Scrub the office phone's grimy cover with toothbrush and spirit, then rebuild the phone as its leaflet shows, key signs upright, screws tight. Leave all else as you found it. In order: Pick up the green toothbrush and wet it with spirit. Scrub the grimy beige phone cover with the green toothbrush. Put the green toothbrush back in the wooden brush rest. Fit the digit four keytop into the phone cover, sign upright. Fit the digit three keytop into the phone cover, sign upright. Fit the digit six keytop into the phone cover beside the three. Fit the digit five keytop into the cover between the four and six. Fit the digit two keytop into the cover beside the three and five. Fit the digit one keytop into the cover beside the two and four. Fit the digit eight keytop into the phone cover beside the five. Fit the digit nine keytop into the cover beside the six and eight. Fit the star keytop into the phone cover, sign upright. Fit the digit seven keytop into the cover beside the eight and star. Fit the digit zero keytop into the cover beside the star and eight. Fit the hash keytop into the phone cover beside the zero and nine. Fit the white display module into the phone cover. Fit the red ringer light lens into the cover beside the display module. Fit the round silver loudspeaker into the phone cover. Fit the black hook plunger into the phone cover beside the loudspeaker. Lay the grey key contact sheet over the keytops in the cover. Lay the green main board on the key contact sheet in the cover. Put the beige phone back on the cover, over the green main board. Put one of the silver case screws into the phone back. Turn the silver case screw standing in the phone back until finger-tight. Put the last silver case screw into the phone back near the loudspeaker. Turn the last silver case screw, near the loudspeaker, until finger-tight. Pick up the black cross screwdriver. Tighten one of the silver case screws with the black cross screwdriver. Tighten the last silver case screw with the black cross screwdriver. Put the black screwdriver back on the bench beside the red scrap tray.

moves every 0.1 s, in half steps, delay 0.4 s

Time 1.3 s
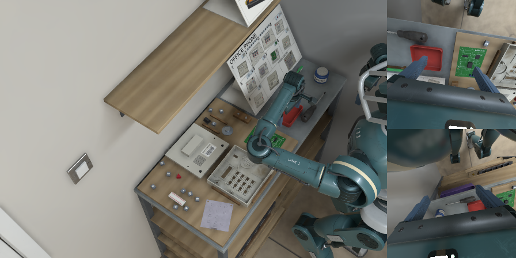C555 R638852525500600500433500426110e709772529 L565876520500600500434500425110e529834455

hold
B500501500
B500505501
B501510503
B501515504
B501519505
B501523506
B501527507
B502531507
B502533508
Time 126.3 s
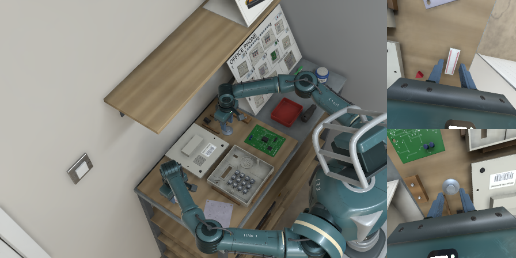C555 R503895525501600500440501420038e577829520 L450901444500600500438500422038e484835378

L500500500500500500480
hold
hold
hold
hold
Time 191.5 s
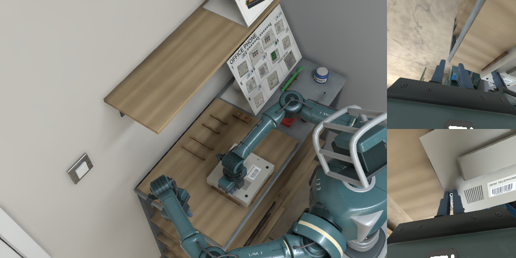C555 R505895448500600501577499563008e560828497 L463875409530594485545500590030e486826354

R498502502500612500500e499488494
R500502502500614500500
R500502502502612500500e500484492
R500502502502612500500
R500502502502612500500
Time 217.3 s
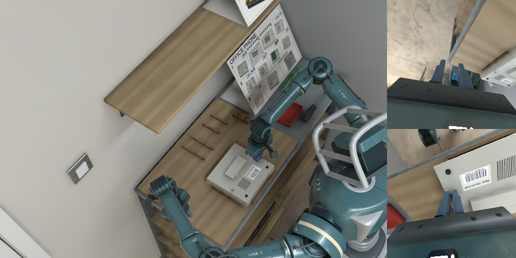C555 R532895482500600500423501436008e588817526 L463875409530594485545500590030e486826354

R502504500500606500500
R502504500500566498500
R502504500498524498500
hold
hold
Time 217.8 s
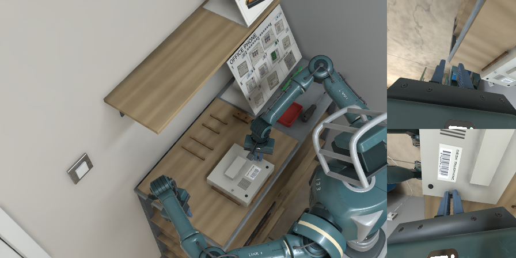C555 R532895482500600500406500535008e588813524 L463875409530594485545500590030e486826354

R502506500500454500509e500506502
R502508500500406500500
R500504500500388500500e499516506
R498502498500388500500
R498502498500388500500
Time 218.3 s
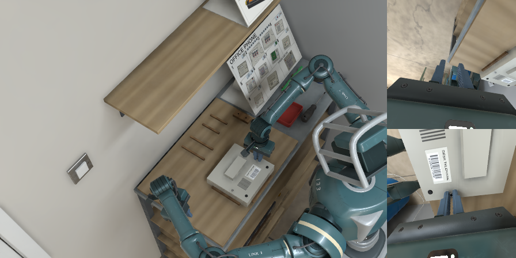C555 R532895482500600500413500549009e588812524 L463875409530594485545500590030e486826354

R500502498498386500500e501514504
R502502498498386500500
R500502498500388500500
R500502498500388498500e496512501
R500502500500388498500
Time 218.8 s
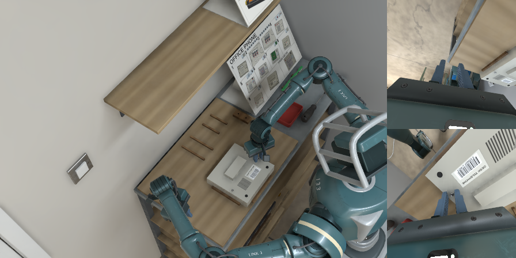C555 R532895482501600501414501449017e588816525 L463875409530594485545500590030e486826354

R502502498500386500500e500510502
R502502500500388500500
R502502502500388500500e500510502
R502502502500388498500
R502502500502386500500
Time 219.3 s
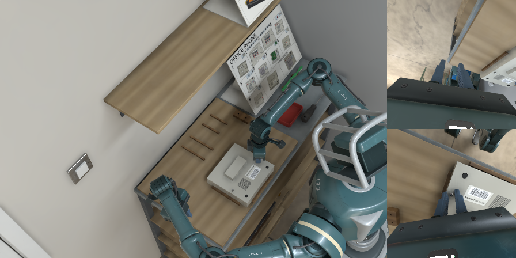C555 R532895482501600501503501400017e588819526 L463875409530594485545500590030e486826353

R500502500502386500500e502506502
R500502502500388500500
R502502502500388500500e502508502
R502502502500388500500
R500502502502388500500e502506502
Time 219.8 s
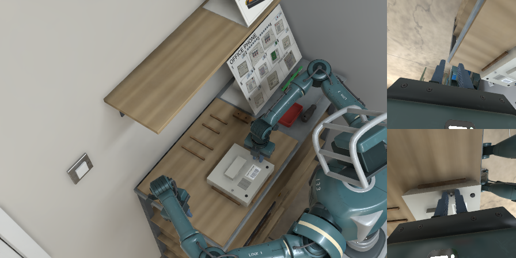C555 R532895482500600502589501455017e589822528 L463875409530594485545500590030e486826353

R497502504502388500500
R497502504500388500500e502506502
R500502502500388500500
R500502502500386502500
R498502502500386502500e504504503
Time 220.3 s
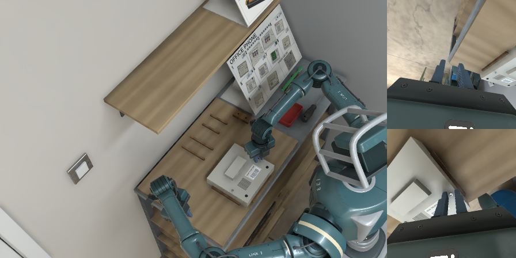C555 R532895482499600502583500556017e589824528 L463875409530594485545500590030e486826354

R498502502500396500500
R498502500502436500500
R498502500500476502500
hold
hold
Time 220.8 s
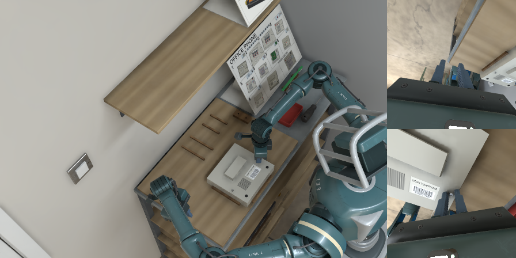C555 R532895482500600500492500600017e590826529 L463875409530594485545500590030e486826353

R498502500500548500491
R498502500500596500500e498490498
R500502498500614500500
R502502500500614500500
R502502500500612500500e498494498
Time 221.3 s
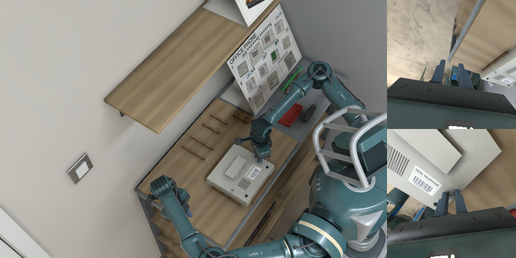C555 R532895482499600500477499597017e590827529 L463875409530594485545500590030e486826353

R502502500500614500497
R502502500500612500500e498492498
R502502500498612500500
R502502500500612500500e498490498
R502502500500612500500
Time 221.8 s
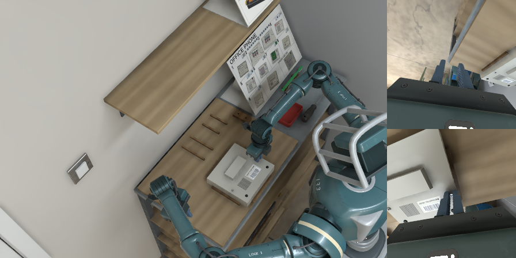C555 R532895482499600502573500568008e589825528 L463875409530594485545500590030e486826354

R502502498500612500500
R502502498500614500500e497490495
R502502498500614500500
R502502498500612500500e497488495
R502502500500612500500
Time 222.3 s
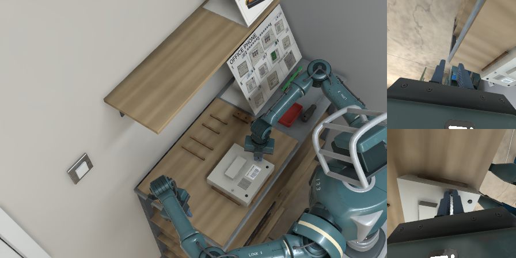C555 R532895482500600502595501469008e589823528 L463875409530594485545500590030e486826354

R502502500500612498500
R502502500500612498500e497490495
R500504500500612500500
R500504500500612500500e501484496
R500504500500614500500
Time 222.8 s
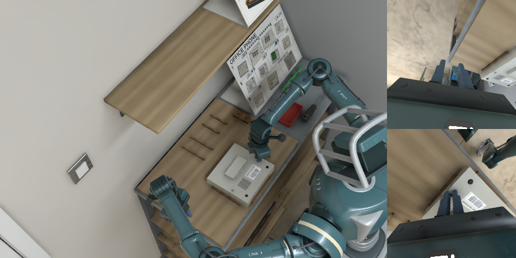C555 R532895482500600502519502402008e589820527 L463875409530594485545500590030e486826354

R502504500500614498500
R502504500500612498500e499488496
R502504500500612500500
R502504500500612500500
R502504500498612498500e498484491
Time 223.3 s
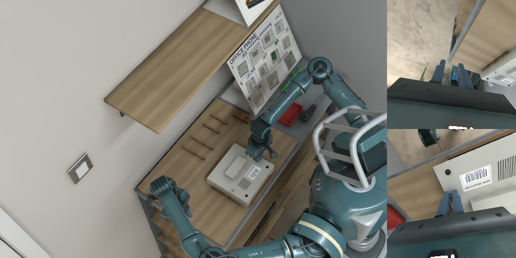C555 R532895482500600501423501436008e588817526 L463875409530594485545500590030e486826353

R502504500498606498500
R502504500500566500500
R502504500500522500500
hold
hold
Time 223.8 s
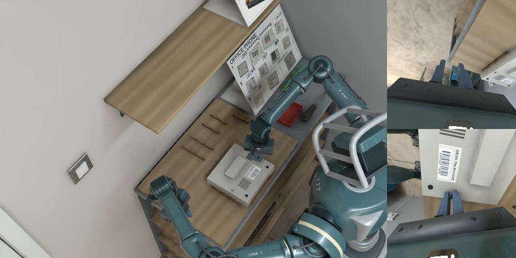C555 R532895482500600500407500535008e588813524 L463875409530594485545500590030e486826353

R502504500500452498509
R502502500500404498500e499514506
R502502500498386500500
R498502500498386500500
R498502498500386500500e499514504
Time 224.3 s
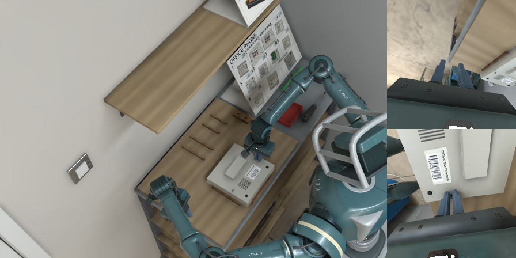C555 R532895482500600500413499549008e588812524 L463875409530594485545500590030e486826354

R499502496500386500500
R501502496498386500500e499514504
R502502498498388500500
R502502500500388498500e498510502
R500502500500388500500
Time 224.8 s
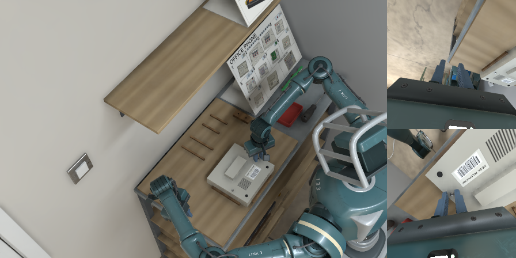C555 R532895482501600501414501449017e588816526 L463875409530594485545500590030e486826354

R500502500500388500500
R502502500500386500500e500508502
R500502500500386500500
R500502500502386500500
R500502500502388500500e502506502
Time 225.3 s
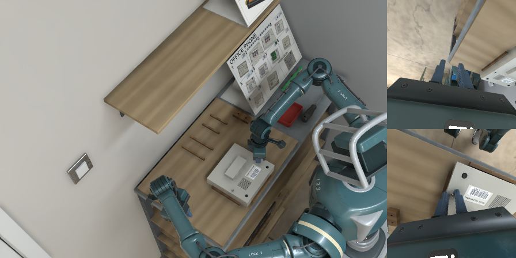C555 R532895482501600501503501400017e588819527 L463875409530594485545500590030e486826353

R502502500502388498500
R502502502500388498500
R502502502500388500500e505508505
R500502502500386500500
R500502502502388500500e502506502
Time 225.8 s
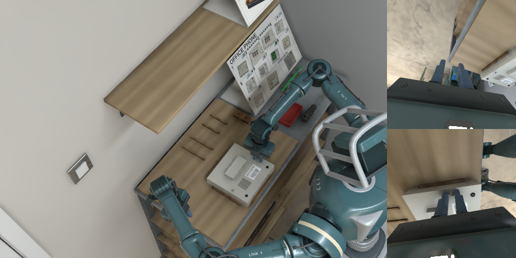C555 R532895482500600502589501455017e589822527 L463875409530594485545500590030e486826353

R497502504502388500500
R497502504500388500500e502508502
R500502502500388500500
R500502500500388502500e504504503
R498502500500388502500
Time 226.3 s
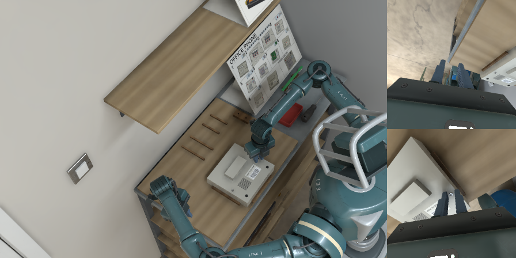C555 R532895482500600502583499556017e589824528 L463875409530594485545499590030e486826353

R498502502500396500500
R498502502500434500500
R498502500500476502500
R498502500
hold
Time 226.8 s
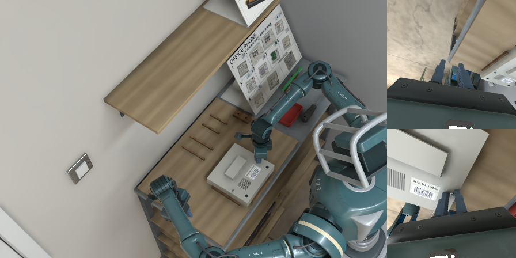C555 R532895482500600501492499600017e590826529 L463875409530594485545500590030e486826354

R498502500500508500491
R500502500500548500500e498492498
R500502500500590500500
R500502500500610500500e498492498
R500502500500614500500
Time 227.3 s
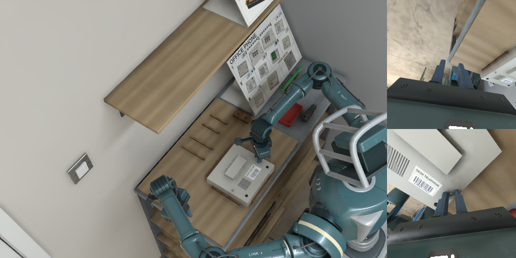C555 R532895482499600500473499596017e590827529 L463875409530594485545500590030e486826354

R500502500500614500497e498492498
R502502500500612500500
R502502500500614500500e498492498
R502502500500612500500
R502502500500612500500e498492498
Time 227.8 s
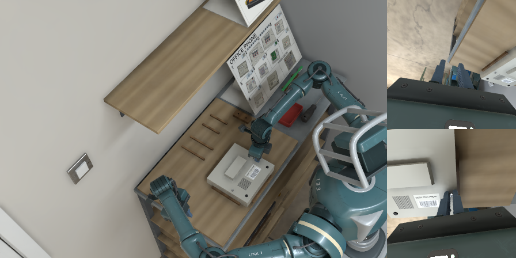C555 R532895482499600501557499582008e589825529 L463875409530594485545500590030e486826353

R502502500500612500500
R502502500500612500500e500488498
R502502500500612500500
R502502500500612500500
R502502500500614500500e497492495
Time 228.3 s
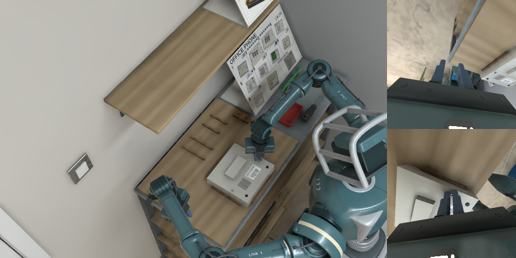C555 R532895482500600502599500490008e589823528 L463875409530594485545500590030e486826354

R502502500500612500500
R502502500500612498500
R502502500500612498500e497488495
R502504498500612500500
R502504498500612500500e499486496
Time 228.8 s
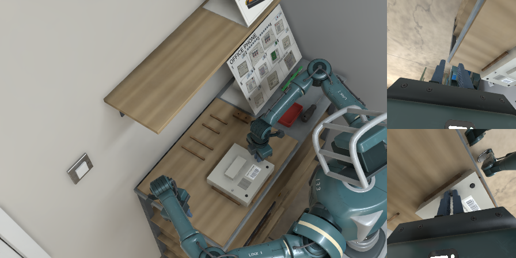C555 R532895482500600502548501413008e589821527 L463875409530594485545500590030e486826354

R502504498500612498500
R502504500500612498500
R502504500498612500500e501488496
R502504500498614500500
R502504500500612498500
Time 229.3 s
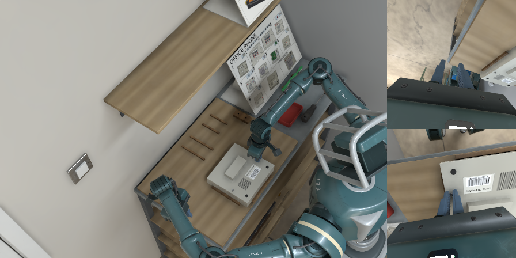C555 R532895482501600501438501421008e588818526 L463875409530594485545500590030e486826354

R502504500500612498500e497484493
R502504500500606500500
R502504500500566500500
hold
hold
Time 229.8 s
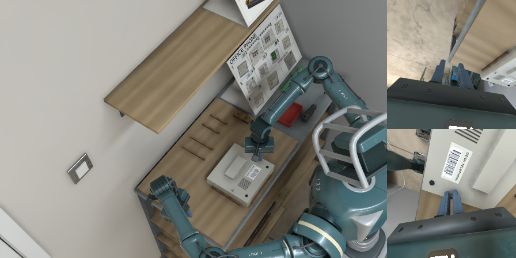C555 R532895482500600501401500515008e588815525 L463875409530594485545500590030e486826353

R502504500498500500500
hold
R502504500500492500509
R502504500500452498500
R502502498500408498500e499512504
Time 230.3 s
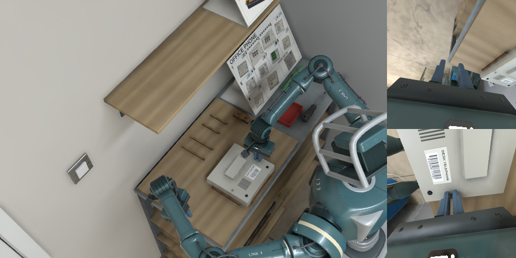C555 R532895482500600501415499553008e588812524 L463875409530594485545500590030e486826353

R502502498498390500500
R498502498498386500500e499514504
R498502498498386500500
R499502496500386500500
R500502498500386500500e499512504
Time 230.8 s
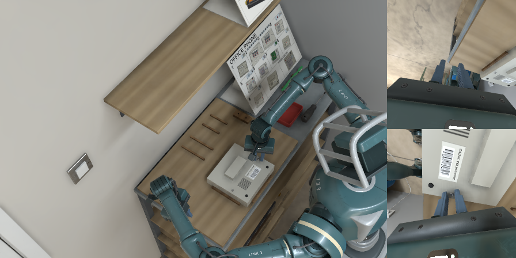C555 R532895482501600501401500510017e588814525 L463875409530594485545500590030e486826354

R500502498498386500500
R500502498498388498500
R502502500500388498500e500510502
R502502500500388500500
R502502500500388500500e502506502
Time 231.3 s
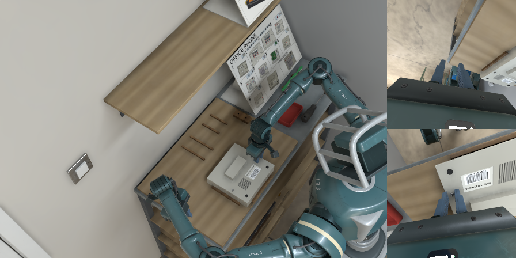C555 R532895482501600501443501418017e588818526 L463875409530594485545500590030e486826353

R502502500500386500500
R500502500500386500500
R500502500502388500500e500508502
R500502502502388500500
R502502502502388498500
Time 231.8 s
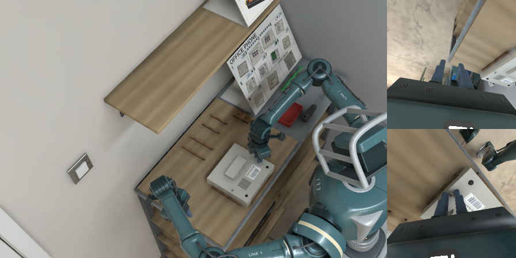C555 R532895482501600501534501406017e589821527 L463875409530594485545500590030e486826353

R502502502500386500500e500506500
R500502502500388500500
R499502504502388500500
R499502504502388500500e502506502
R500502502500388500500
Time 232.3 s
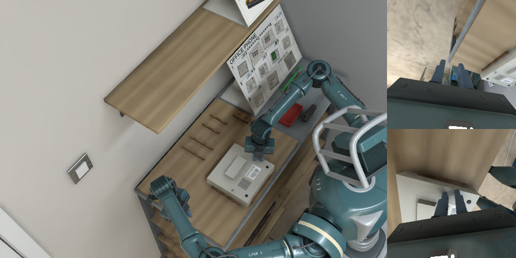C555 R532895482500600502600500495017e589824528 L463875409530594485545500590030e486826353

R498502502500388500500
R498502502500388502500e504506503
R498502502500388502500
R498502502500396500500
R498502500500434500500
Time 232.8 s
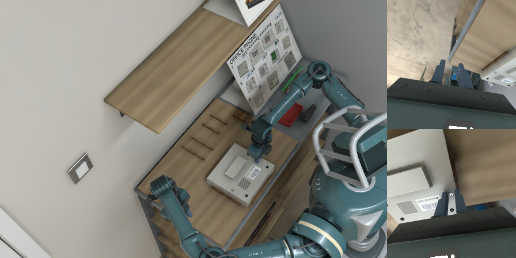C555 R532895482500600501552499585017e589825529 L463875409530594485545500590030e486826354

hold
R498502500500496502500
Re498494498
hold
hold
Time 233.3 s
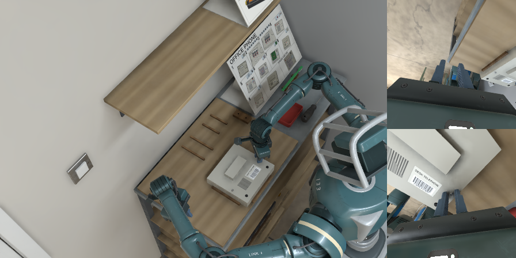C555 R532895482500600501473499596017e590827529 L463875409530594485545500590030e486826354

R498502500500548500491
R498502500500596500500
R500502498500612500500e498490498
R502502500500614502500
R502502500500612502500
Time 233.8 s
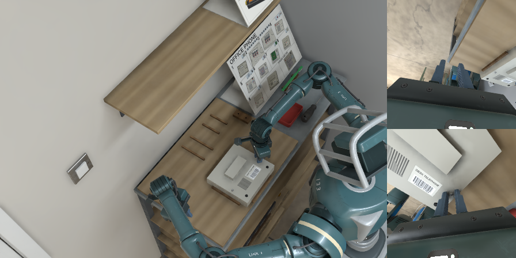C555 R532895482500600501477499597017e590827529 L463875409530594485545500590030e486826353

R502502500500612500497e498492498
R502502500498612500500
R502502500498612500500
R502502500500614498500e495490495
R502502500500614498500
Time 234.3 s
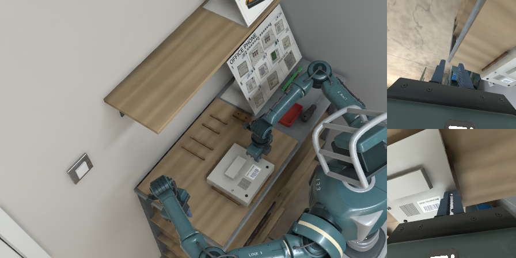C555 R532895482499600502573500568008e590825529 L463875409530594485545500590030e486826353

R502502498500612500500
R502502498500612500500e498492498
R502502498500612500500
R502502498500612500500e497490495
R502502498500612500500
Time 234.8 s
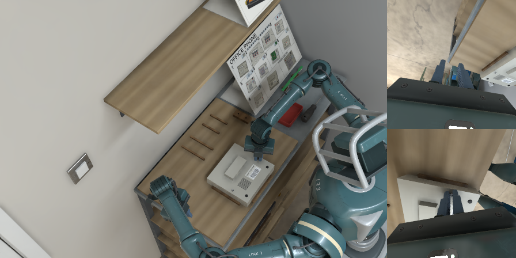C555 R532895482500600502595501469008e589823528 L463875409530594485545500590030e486826354

R502502498500612498500e497490495
R502502498500612498500
R502504498500612500500e497490495
R502504498500612500500
R502504500498612500500e499488496
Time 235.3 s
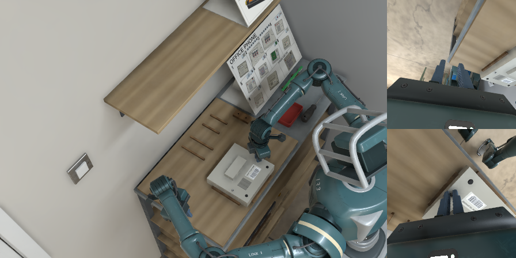C555 R532895482500600502519502402008e589821527 L463875409530594485545500590030e486826354

R502504500498612500500
R502504500500612498500
R502504500500612498500e497486493
R502504500500614500500
R502504500498612500500
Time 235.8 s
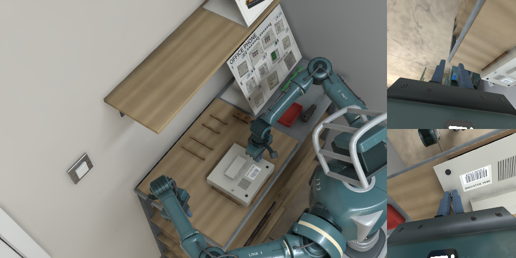C555 R532895482500600501423501436008e588818526 L463875409530594485545500590030e486826354

R502504500498604500500e499486494
R502504500500566500500
R502504500500524498500
hold
hold
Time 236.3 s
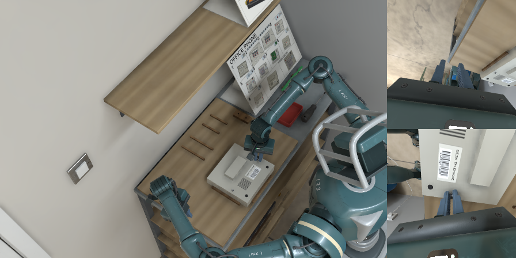C555 R532895482500600500406500535008e588814525 L463875409530594485545500590030e486826353

R502504500500452500509
R502502500500404500500
R500502500500386500500e499516506
R498502500500386500500
R498502498498386500500
